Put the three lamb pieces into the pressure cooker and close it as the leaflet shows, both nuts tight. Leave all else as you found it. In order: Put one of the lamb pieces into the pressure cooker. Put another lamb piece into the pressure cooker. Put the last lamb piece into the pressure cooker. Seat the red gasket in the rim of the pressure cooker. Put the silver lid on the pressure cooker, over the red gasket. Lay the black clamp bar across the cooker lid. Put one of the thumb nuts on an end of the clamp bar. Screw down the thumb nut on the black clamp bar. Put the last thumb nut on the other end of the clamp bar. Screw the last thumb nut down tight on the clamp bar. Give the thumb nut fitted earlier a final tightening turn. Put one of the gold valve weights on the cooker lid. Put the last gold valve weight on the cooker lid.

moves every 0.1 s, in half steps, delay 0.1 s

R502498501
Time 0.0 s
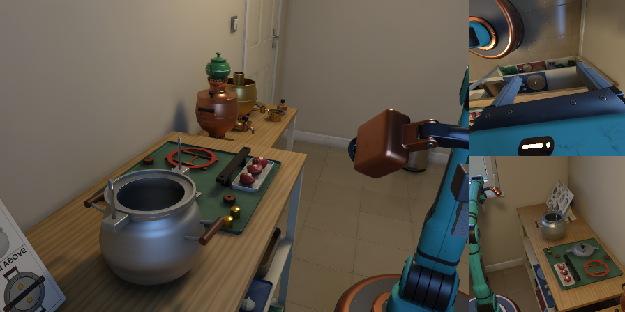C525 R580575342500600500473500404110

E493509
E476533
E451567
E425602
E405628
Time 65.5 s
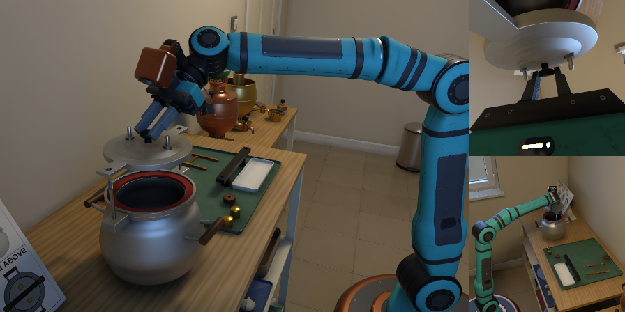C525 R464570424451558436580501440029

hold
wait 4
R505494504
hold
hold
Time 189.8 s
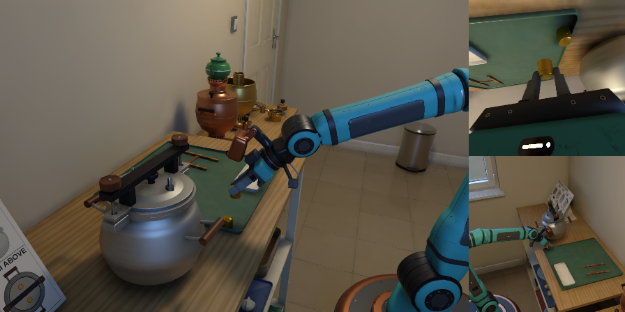C525 R509621472432572511483500401027

R475352482500504500500
R469354475
R460358469500504500500
R450364461
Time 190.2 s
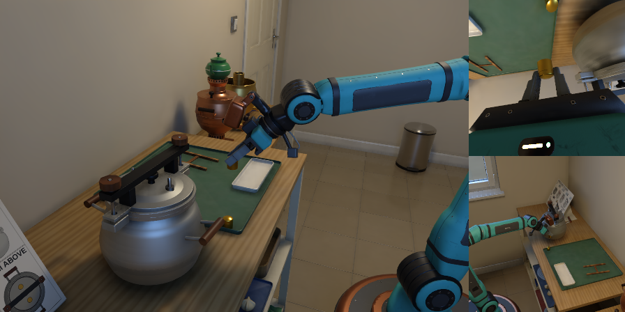C525 R505598470432572512482500402027

R440370452500504502500
R430380445
R418396437500504502500
R408412429
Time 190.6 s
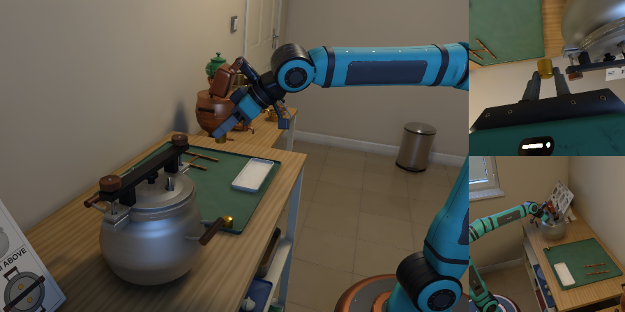C525 R495579462432572514480500402027

R398432421500504500500
R392452417
R386474413500504500500
R385496411
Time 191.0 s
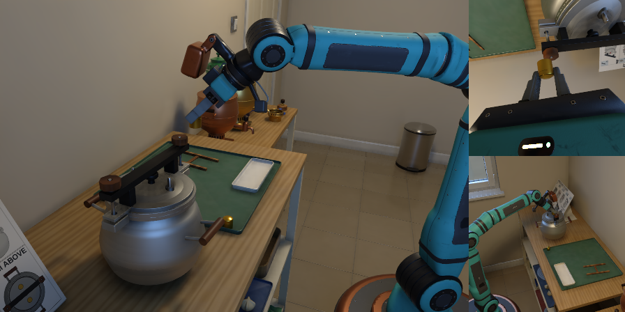C525 R479569451433572515478500402027

R387518413
R392538417499502502500
R406554428499502502500
R424566440
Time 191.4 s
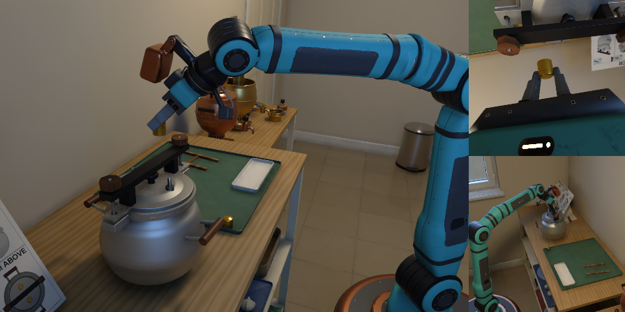C525 R462572437433573516476500403027

R452564463
R474554480
R490534492
R500516498
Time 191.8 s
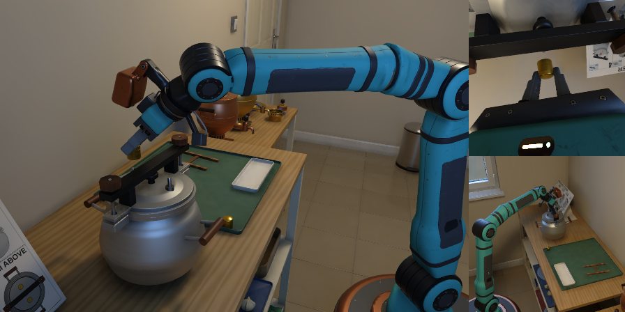C525 R453582431433572517476500403027

hold
hold
hold
hold
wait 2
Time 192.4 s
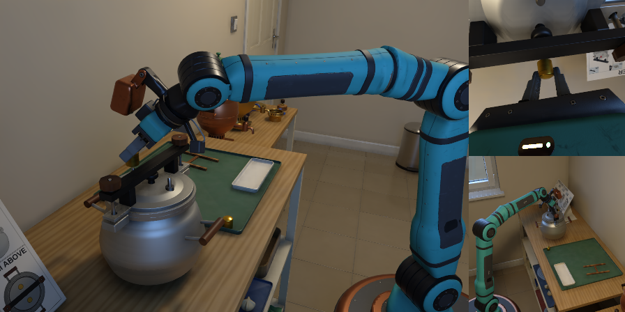C525 R453584431433572516476500403027

hold
hold
R503494503
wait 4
R504498501
hold
R504502501
R504506501
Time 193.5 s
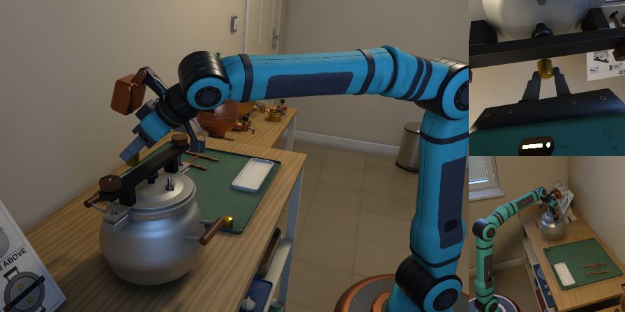C525 R453584431433572516476500403027

R502510501
R502512501
R502512501
R502512501
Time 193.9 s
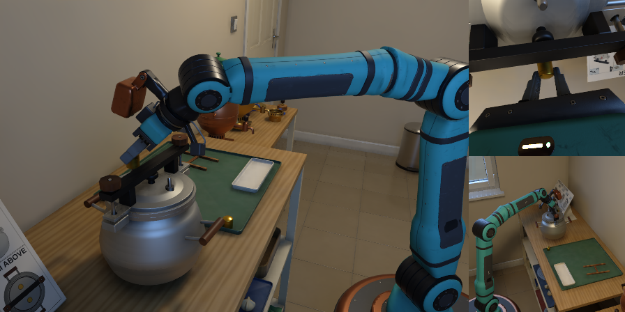C525 R453586431433572516476500403027

R504512501
R504512501
R504512501
R502512501
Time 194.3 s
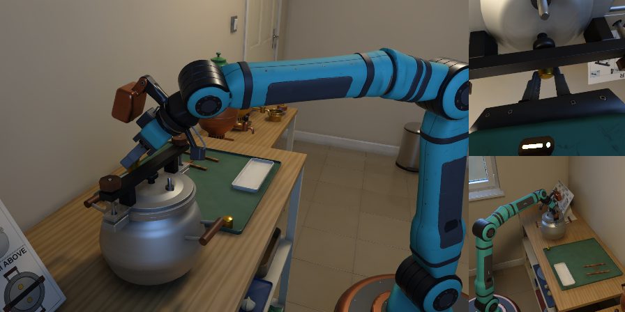C525 R453588431433572516476500403027

R502512501
R502512501
R503510503
hold
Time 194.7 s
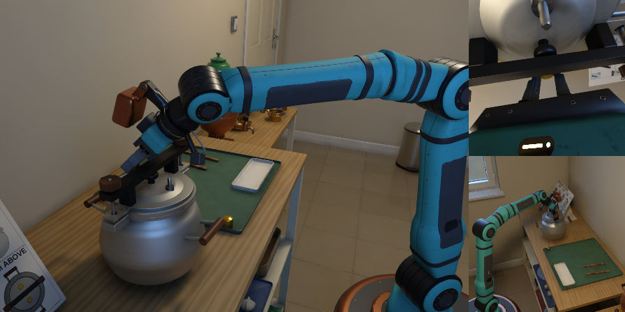C525 R453591431433572516476500403027

hold
R502500501
hold
hold
R502496501
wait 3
R502496501500500500512
hold
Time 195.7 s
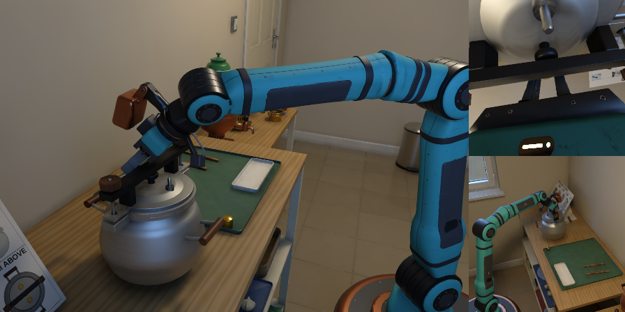C525 R453591431433572516476500403027

hold
hold
R508492500
R520480497
R537462493
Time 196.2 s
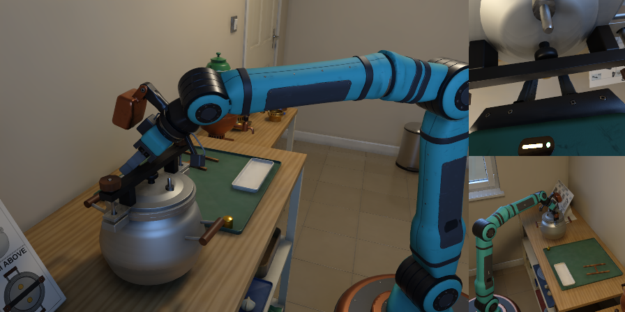C525 R453591431433572516476500403039

R557438488
R573426488500500502505
R589428494
R600446504501500504500
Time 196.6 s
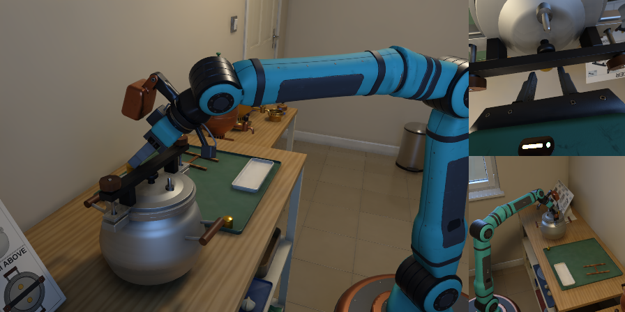C525 R461582429432572517476500403044

R610478518501498504500
R614512533501498506500
R612542546502496508500
R606566554502496510500
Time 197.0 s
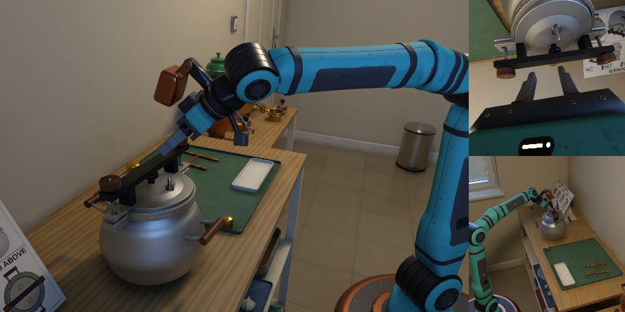C525 R477579432431570517477500403044

R596582559502496510500
R588592562502498510500
R582598561502498508500
R578602563502498508500
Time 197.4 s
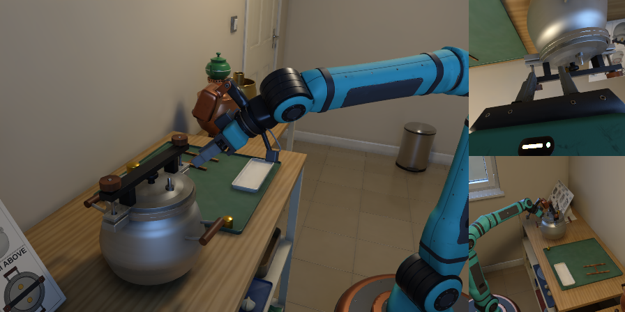C525 R492592440426566516478500402044

R573606562502496508500
R569608561502496510500
R564610560502496510500
R557610558502496508500
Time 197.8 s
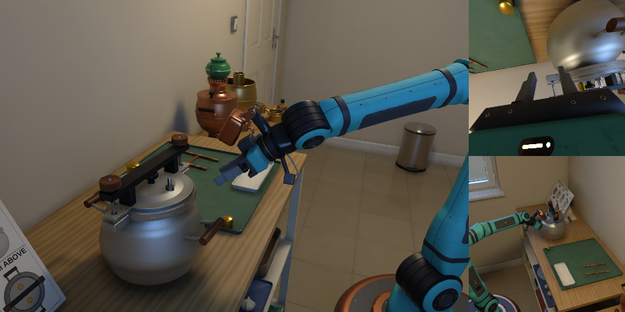C525 R503608450423562515480500402044

R549604553501498506500
R539592545501498504500
R527574534
R516552521
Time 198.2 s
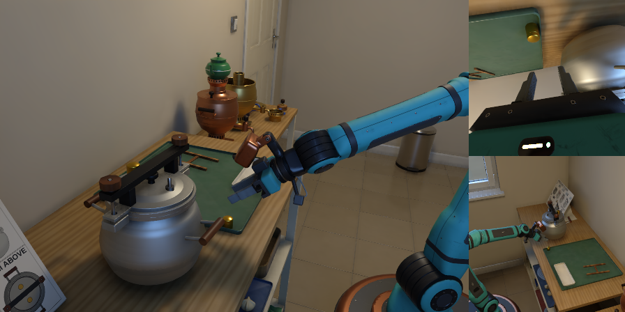C525 R510624458421559515482500402044

R508530513
hold
hold
hold
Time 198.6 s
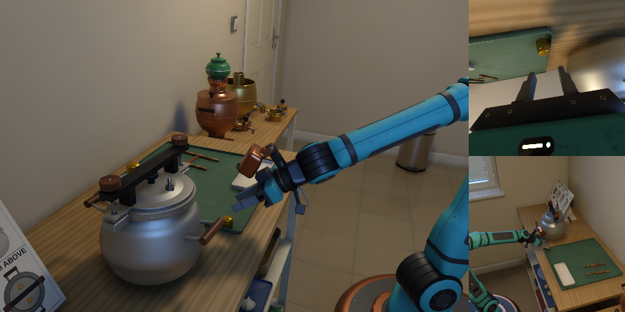C525 R511629460420559514482500402044

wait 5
R502498498
R500500498
hold
hold
R502498500
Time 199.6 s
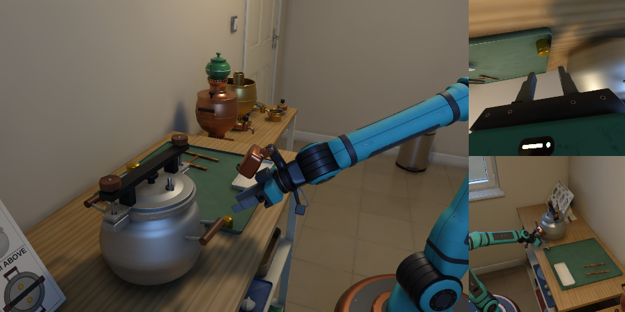C525 R511630460421559515482500402044

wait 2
R496510501
R488526502
R480544504
R476552504
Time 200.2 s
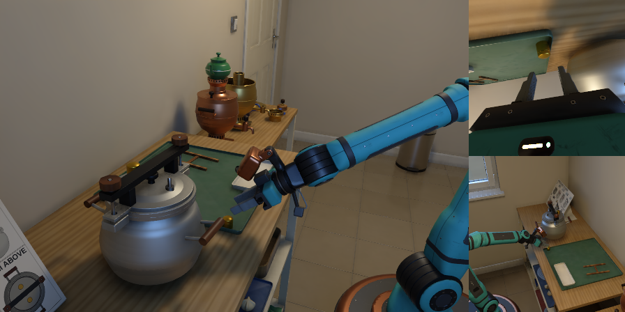C525 R509633460421559515482500402044

R478550504
R480542504
R486532503
R488524502
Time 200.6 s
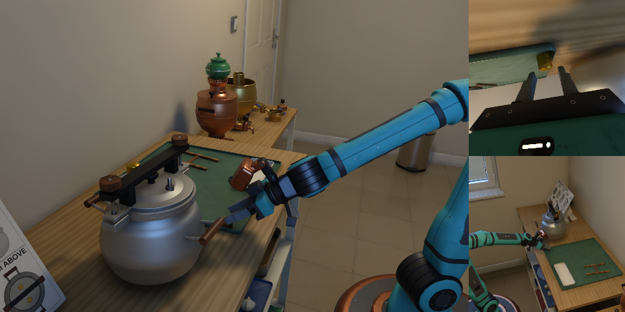C525 R506640461421559514482500402044

R494516501
hold
hold
hold
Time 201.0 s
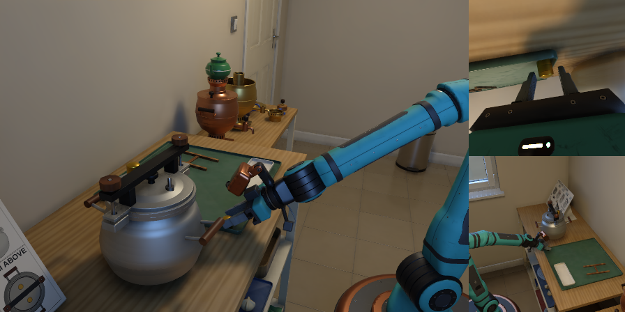C525 R505642461421559515482500402044

hold
R502498500500500500460
R502498500500500500460
R502498500500500500464
hold
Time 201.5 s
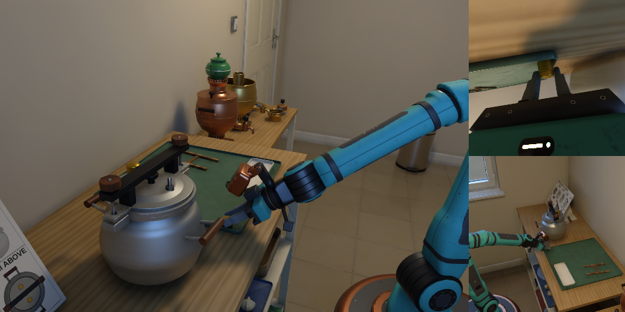C525 R505643461421559515482500402027

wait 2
R500476502
R500454500
R500420498500498502500
R499394494500496502500
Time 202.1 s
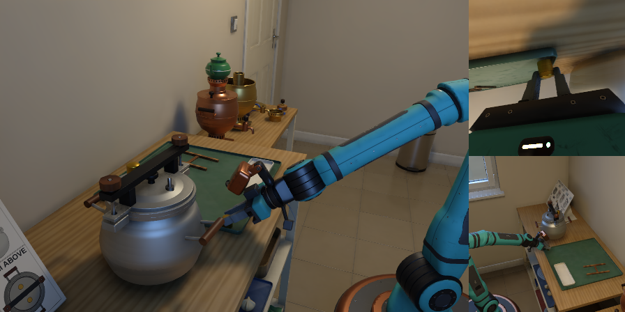C525 R505639461421559515482500402027

R494376487500492502500
R486364478500488500500
R478362467500484500500
R471362458500482500500
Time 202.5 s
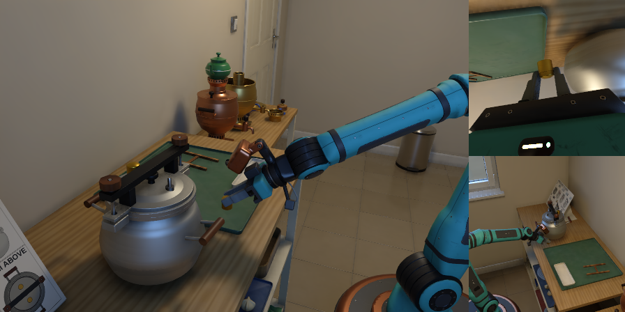C525 R503621459420559512486500401027

R462368447500480502500
R455374437500480502500
R448384426500480500500
R441392417500480500500
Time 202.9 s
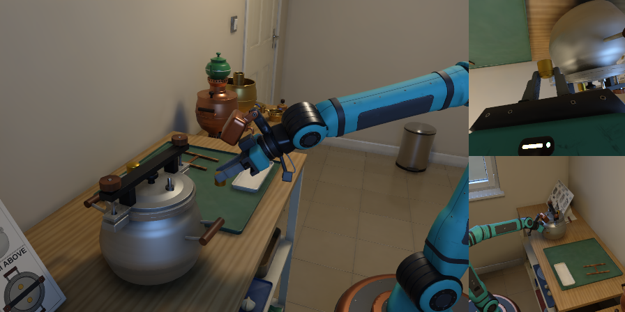C525 R497602451419559504496500400027

R435402410498480500500
R429414405498480502500
R426428401498480502500
R426440399500482502500
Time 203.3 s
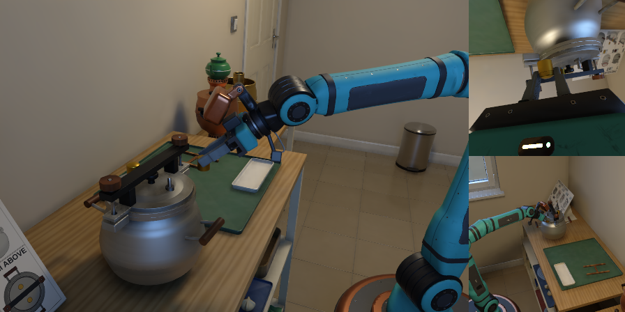C525 R487587437420559495506500400027

R432460407500486502500
R443476422
R460496445
R478510467
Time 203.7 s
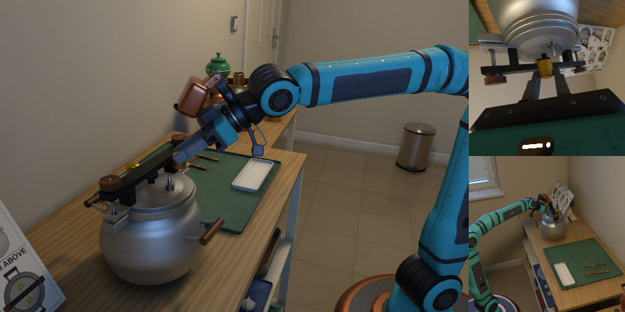C525 R476581423420559490513500401027

R492510485
R499506496
hold
R502498502
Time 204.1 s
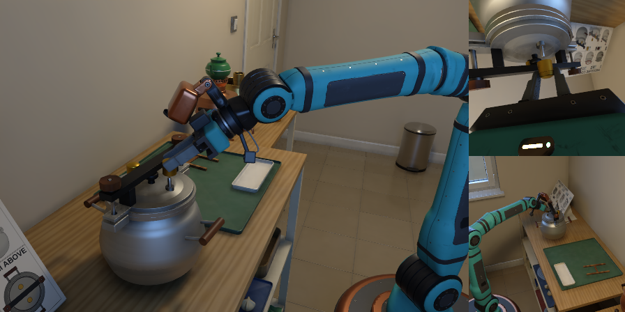C525 R474583420420559489513500401027

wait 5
R504496503
hold
hold
hold
R502498502
R502502502
R502506502
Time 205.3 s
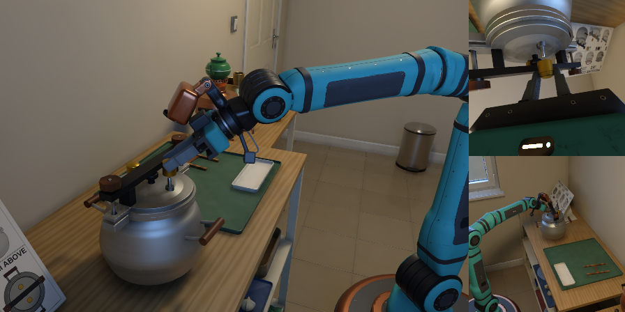C525 R474583421420559489513500401027

R502510502
R502512502
R504512503
R504512503
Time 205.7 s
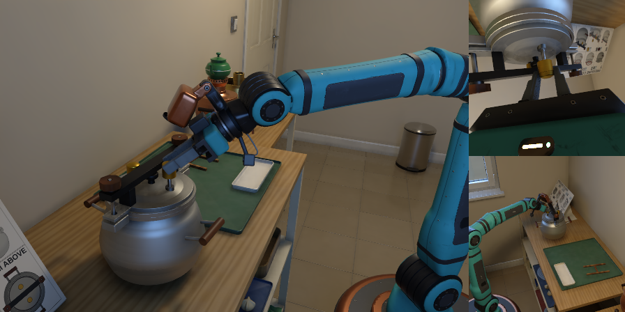C525 R474585421420559489513500401027

R504512503
R502514502
R502514502
R502512502500500500500
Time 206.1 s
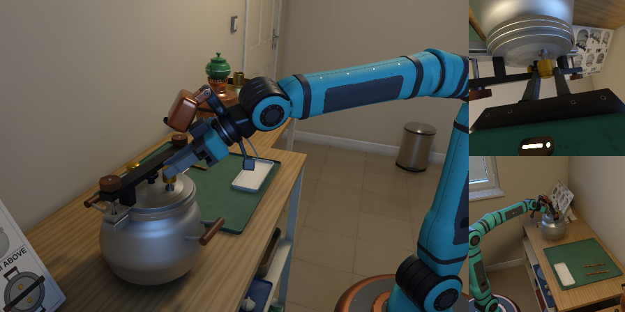C525 R474588421420559489513500401027

R502512502
R504512503
hold
R504504503
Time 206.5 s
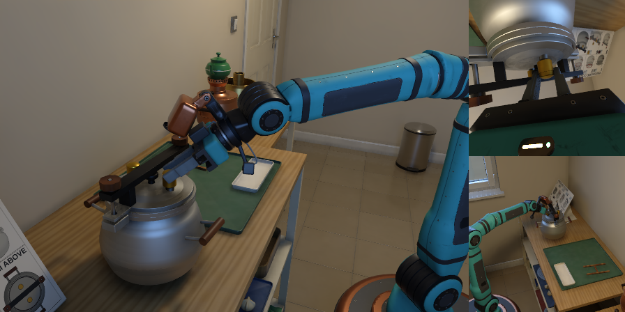C525 R474590421420559489513500401027

hold
hold
R502496502
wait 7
R502496502500500500512
hold
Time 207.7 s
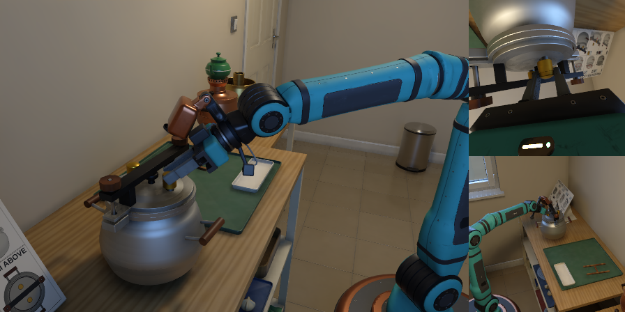C525 R474590421420559489514500401027

hold
R504498501
R506496501
R518486502
R531474506
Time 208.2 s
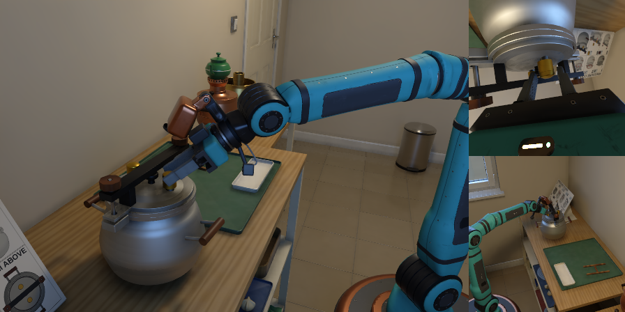C525 R474590421420559489513500401039

R553454513500498500500
R572440522500496500540
R586430536500494498540
R595428546500492498540
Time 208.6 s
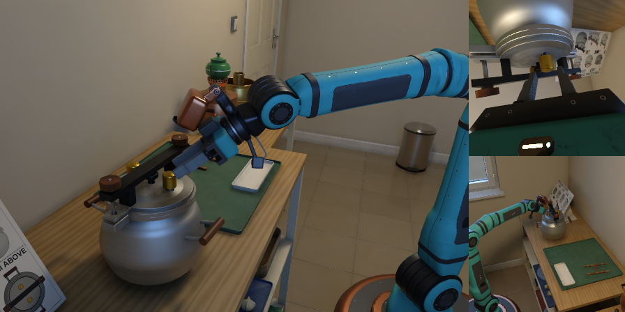C525 R481584423420559488515500401056

R592434550500492498523
R584442548500492498500
R566454540
R550464529500496498500
